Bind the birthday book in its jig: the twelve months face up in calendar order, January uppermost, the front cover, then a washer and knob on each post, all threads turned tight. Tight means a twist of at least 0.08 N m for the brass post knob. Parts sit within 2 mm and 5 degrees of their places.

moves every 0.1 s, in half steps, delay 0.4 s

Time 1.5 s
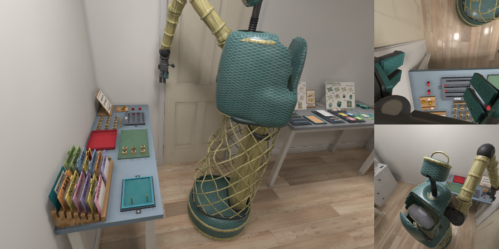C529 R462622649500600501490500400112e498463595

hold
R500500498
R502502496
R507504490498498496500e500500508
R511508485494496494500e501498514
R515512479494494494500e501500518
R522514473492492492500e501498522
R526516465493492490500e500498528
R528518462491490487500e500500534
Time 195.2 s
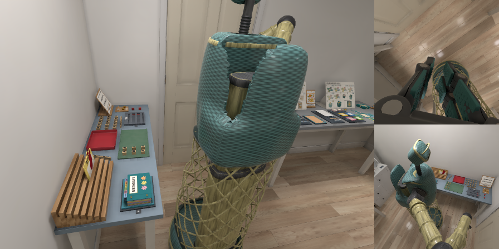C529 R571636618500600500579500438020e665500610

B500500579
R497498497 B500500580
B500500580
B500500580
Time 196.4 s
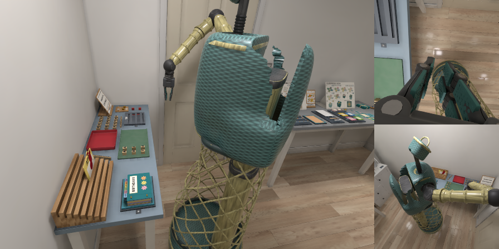C529 R474636587500600500600500503020e553500640

R502500499 B500500528
B500500519
B500500511
R502500502500502500500
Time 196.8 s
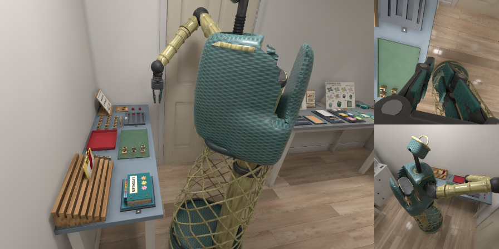C529 R457636571500600500598500518020e525500636

hold
hold
hold
R487504509
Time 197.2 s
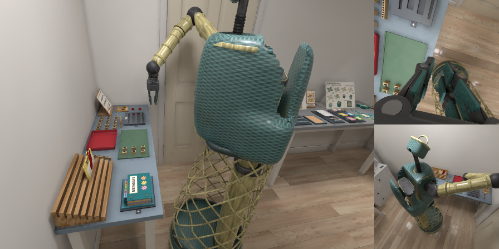C529 R452636566500600500597500523020e515500633

R472510522
R447520541e486520503
R428526557e480530504
R416532568500498500500e474536503
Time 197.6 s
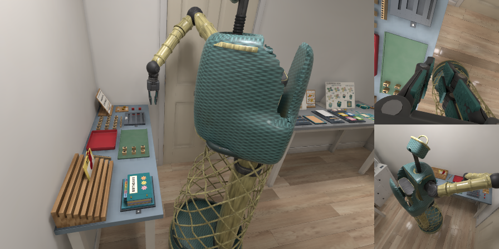C529 R452636566500600500598500522020e515500633

R408534572e469538500
R406534572e467544500
R408532572e465544497
R408532572500498502500e462546495
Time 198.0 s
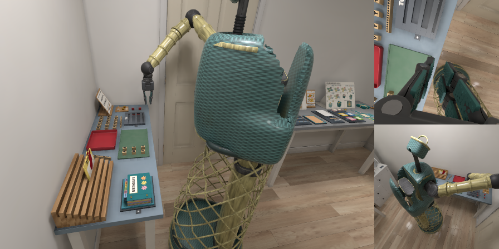C529 R440641577500600500597500522020e512504634

R406534572e460548492
R408534572e457548488
R408532572e454554487
R408532572502498502500e454556483
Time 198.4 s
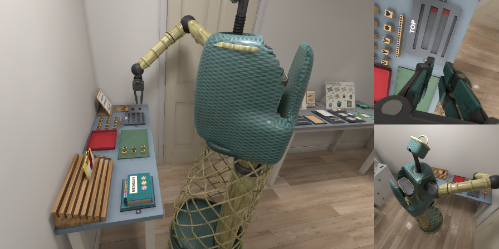C529 R419648592501600500597499523020e505513633

R409534574e451560477
R410534571e452564475
R412534569e449572471
R421538563
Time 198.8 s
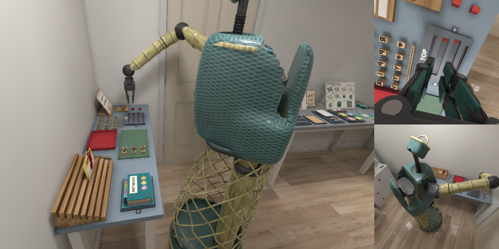C529 R399655608501600499597499524020e495525631

R430542557
R442544544503498504500
R454546534
R466546525
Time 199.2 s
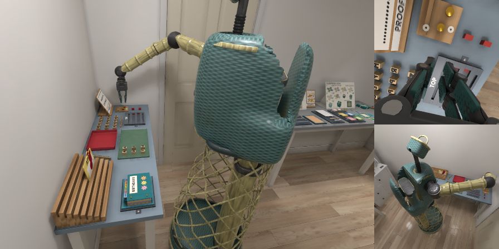C529 R380663624501600499597499525020e483540625

R475544519
R486534509
R493522504
R498512500
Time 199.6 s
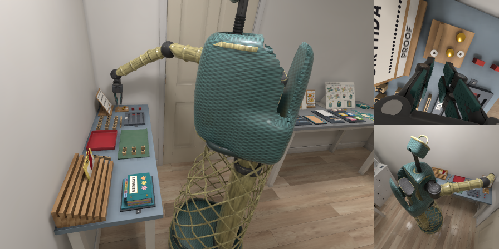C529 R368673633501600499597499526020e473556617

R500506500
R500504500500500500500
hold
hold
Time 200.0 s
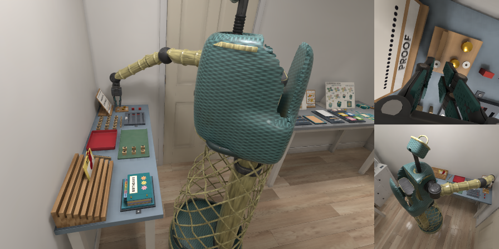C529 R365680636500600500597500526020e469565612

hold
hold
hold
R500498498
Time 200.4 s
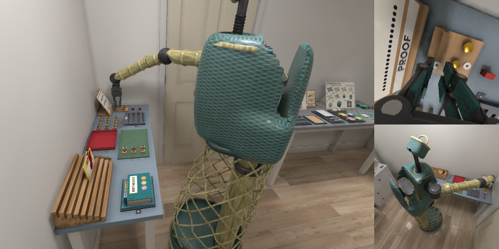C529 R365681636500600500597500526020e469566611

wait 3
R500508500
R500518500
R498528502
R498530502
R500526500
R500516498
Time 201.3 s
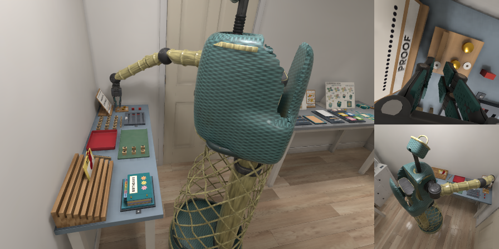C529 R365681636500600500597500526020e469567611

R500506500
hold
hold
R500498500500500500480
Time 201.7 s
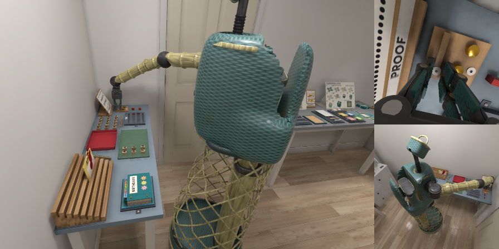C529 R365688636500600500597500526020e467573608

hold
hold
hold
hold
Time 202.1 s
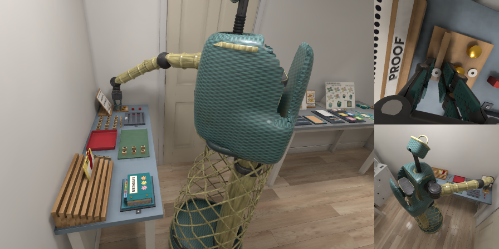C529 R365689636500600500597500526020e467573608

hold
R501488496
R503476493500498500500e509480516
R504454491e515462525
R506438489500496500500
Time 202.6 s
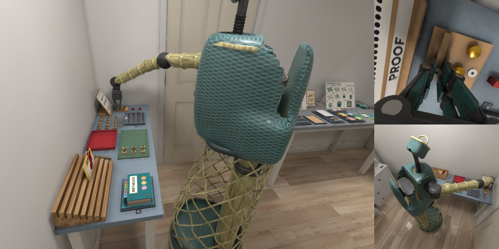C529 R365688636500600500597500526013e467573608

R505428485
R508428480500496500500
R514434467500492498500
R521444453500490498500
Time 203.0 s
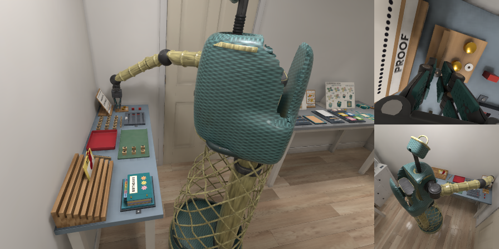C529 R366682635500600500596500527013e469569611

R529458431500486498500e522442520
R539470412498482498500e527446521
R546480395498480498500e521448514
R550484384498478498500e516450507
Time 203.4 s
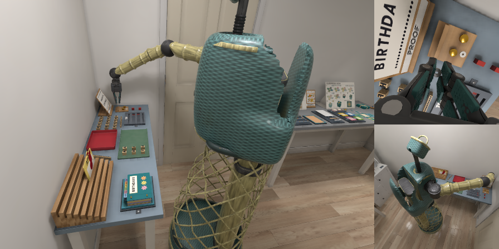C529 R368667629500600501595500532013e473553617

R551488379500478498500e508452498
R551488379500478498500e503456493
R553490379500476498500e498464490
R554490383498476498500
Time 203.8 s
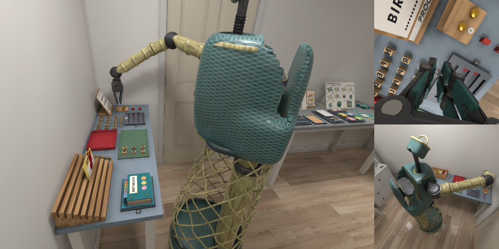C529 R377661610500600500590500544013e478541621

R553490381498478498500
R551490379500478498500e482468473
R551492378500476498500e480474471
R551494379500476500500e477476468
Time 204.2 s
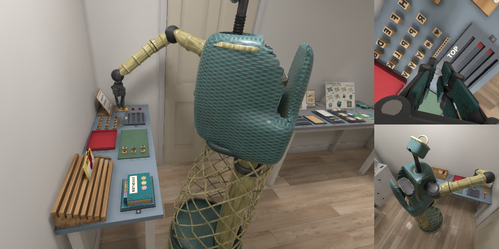C529 R388659584500600501581500559013e479531620

R553496381500478500500
R553498381498478498500
R551498381498476498500e463490450
R551500381500476498500e463492450
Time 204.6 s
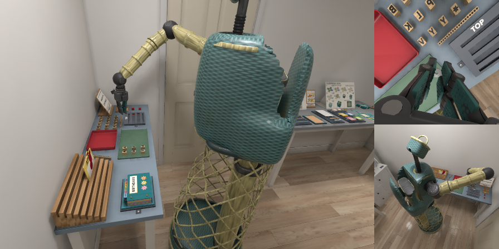C529 R400657558500600501569500572013e475523614

R551500381500478498500e459492441
R552500383500478500500e458492435
R553500381498478500500
R553500381498478498500
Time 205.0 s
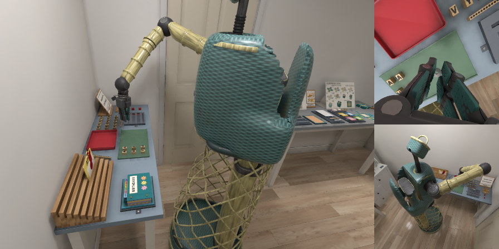C529 R411657532500600500555500583013e468519604

R552500383500476498500e457502421
R552502383500476500500e459506420
R552502383498478500500e462508412
R554502383498478500500e465508409
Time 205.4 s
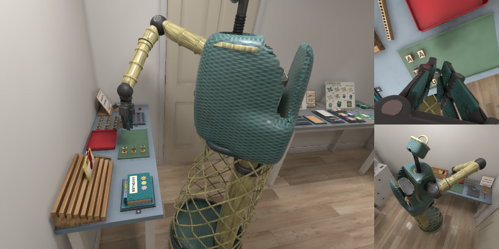C529 R423657506500600500541500591013e459517589

R552504383500478500500e466512405
R552504383500478500500e469514398
R552504383500478498500e473514397
R552504383498478500500e477520398
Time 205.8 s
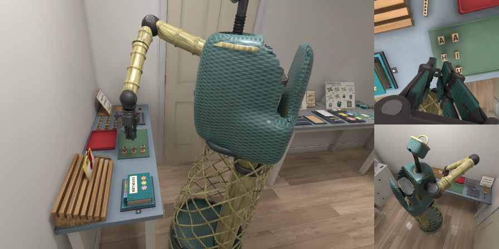C529 R434657481500600500524500597013e450517570

R552504383498476500500e482524400
R554506385500476500500e487524395
R551506388500478500500e492522398
R549508390498480500500e495534403
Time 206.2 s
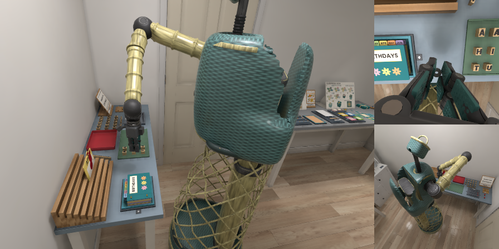C529 R446658455500600501507499600013e443520548

R545510399498482500500e490568439
R541514410498486500500e485612468
R534520424498490500500e488628482
R528524435498492500500e496616478
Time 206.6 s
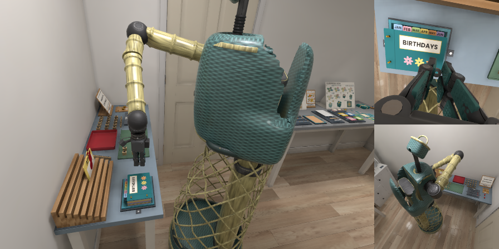C529 R457659430500600501490499599013e440525524

R525526444500494500500e502604477
R521524455e504582481
R513524473e505566493
R506518489e504552501
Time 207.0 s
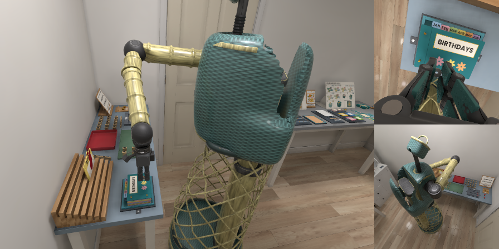C529 R465663411500600500480500598013e437546514

R503512495e503538505
R500510500e502528510
Re502518508
hold
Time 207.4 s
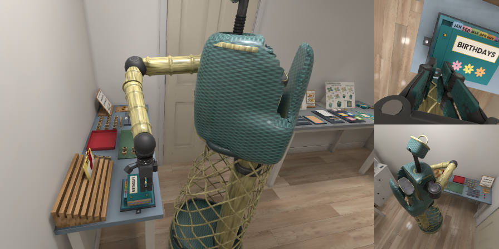C529 R469668402500600501478500598013e438565510

R500500500
hold
hold
R500504500e501514506
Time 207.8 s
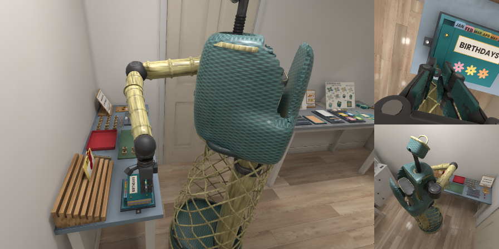C529 R469670402500600500478500597013e439571511

R500508502e504532509
R502516502e506540509
R502522500e506538509
R502522500e505528503
R502518500e504518499
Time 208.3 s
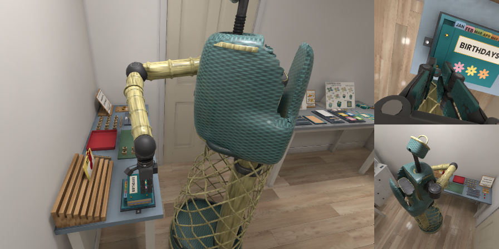C529 R469671402500600500478500597013e439573512

R502514500
R502508502
hold
R500500500
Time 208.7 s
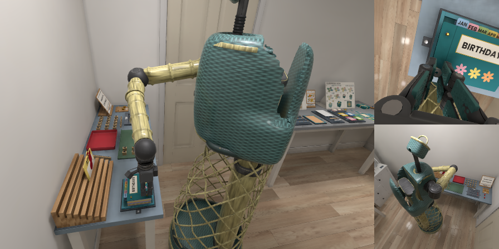C529 R470675402500600500478500598013e440580513

hold
hold
R500504500
R500508500
R500512500e504520507
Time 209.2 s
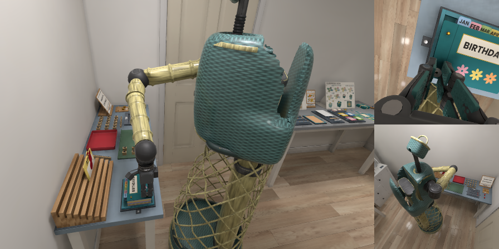C529 R470676402500600500478500598013e440582513

R500512500e508534509
R500510500e508534509
R500506500e506528511
R500504502e505520505
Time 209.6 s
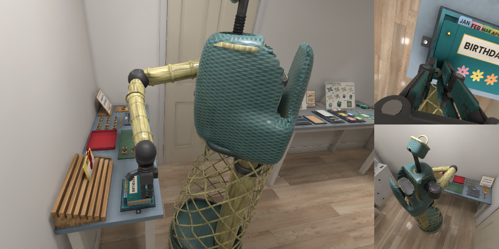C529 R470678402500600500478500597013e440582513

hold
hold
hold
hold
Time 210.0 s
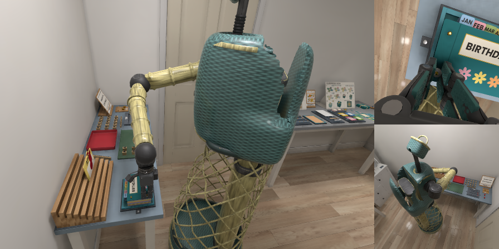C529 R470680402500600500478500597013e442589515

hold
hold
hold
R500500500500500500510
R500500500500500500509
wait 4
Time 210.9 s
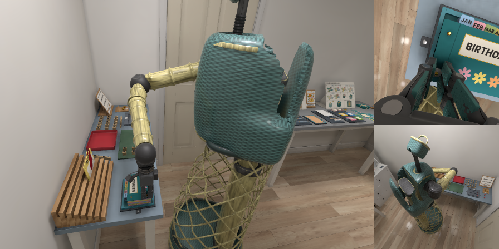C529 R470680402500600500478500597019e442590515

R499486506
R495472513500502500500
R487458527500508500500e492480532
R482452544500512500503e492478551
R474460571500516500500e492476581
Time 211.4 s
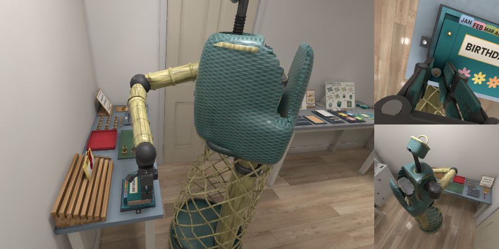C529 R470680402500600500478500597022e442590515

R464474593500520500500e496476601
R455488611500522500500e503482618
R450494618500524500500e511484624
R451498622502524498500e518482627
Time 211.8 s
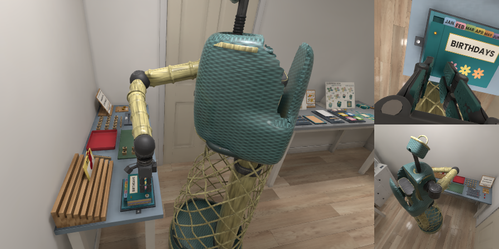C529 R467672408500600500483500599025e441585522

R453498622502524498500e525482623
R451498622502524500500e531480622
R451496620502524500500e536480617
R451496622500526500500e543480614
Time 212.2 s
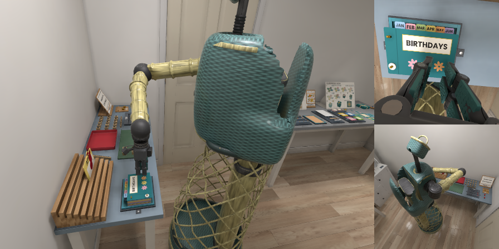C529 R458668431499600499499501600025e441581547

R451498622500526500500e548480609
R451498620502524500500e551482602
R451498620502524500500e554482595
R451498620502524500500e557482590
